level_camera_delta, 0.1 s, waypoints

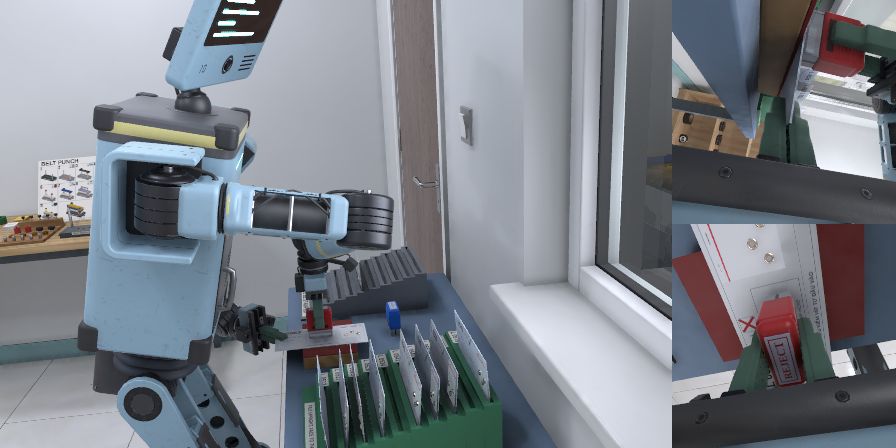R -89 604 1335, 0 100 0, 6 0 -100, 26. L -181 650 1347, 74 1 -67, 0 -100 0, 0. Base. Camera 681, -2 27 96, 100 8 0

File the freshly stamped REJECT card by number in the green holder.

R510460470500499500474 L500480500501500501500 B500500500
